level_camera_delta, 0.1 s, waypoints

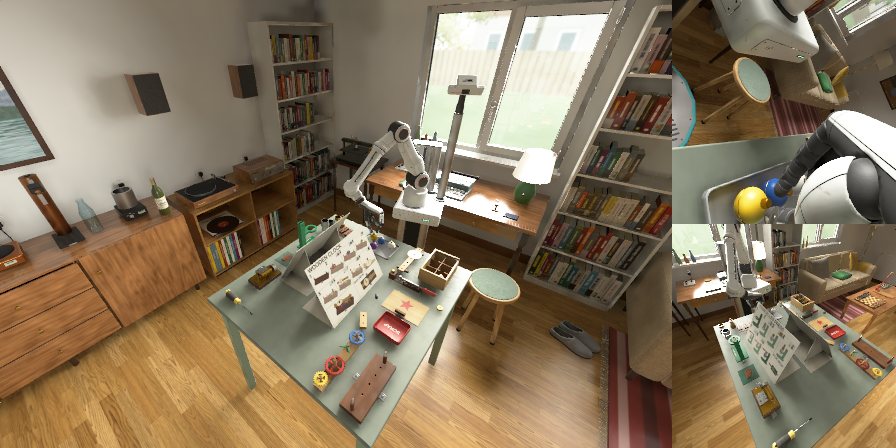R 221 985 1400, 3 92 -39, 100 -4 -2, 3, tips 21 49 177, 23 84 178, 9 62 105, -14 57 94, -30 56 84. Base. Camera 1064, -1 56 83, 100 1 0

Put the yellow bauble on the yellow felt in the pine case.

R501513500500500501499t500500500i500499500m500500500r499500500l500500500 B500500500
